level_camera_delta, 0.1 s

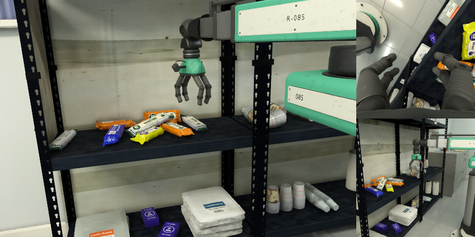R 46 208 1077, 1 100 0, -71 1 70, 79, tips 18 -48 147, 18 47 147, -18 47 147, -18 -47 147. Camera 412, -1 25 97, 100 4 0

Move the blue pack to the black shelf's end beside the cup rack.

R464500511501464501501t500500500i500500500m500500500r500500500
